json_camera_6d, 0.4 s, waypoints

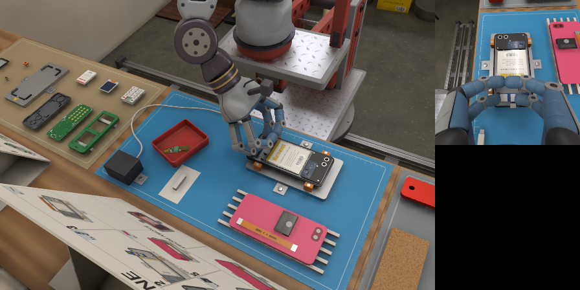R 108 -5 731, 58 71 39, -52 69 -50, 0, tips 18 -10 125, 18 4 123, -18 19 130, -18 -19 131. Camera 1404, -12 -64 -76
{"arm": {"position": [0.108, -0.005, 0.731], "rotation": [0.624, -0.090, -0.776, -0.520, 0.693, -0.499], "gripper": 0.000, "thumb": [0.018, -0.010, 0.125], "index": [0.018, 0.004, 0.123], "middle": [-0.018, 0.019, 0.130], "ring": [-0.018, -0.019, 0.131]}}

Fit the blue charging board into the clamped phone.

{"arm": {"position": [0.108, -0.002, 0.734], "rotation": [0.624, -0.090, -0.776, -0.520, 0.693, -0.499], "gripper": 0.000, "thumb": [0.018, -0.009, 0.125], "index": [0.018, 0.003, 0.122], "middle": [-0.018, 0.001, 0.120], "ring": [-0.018, -0.001, 0.120]}}
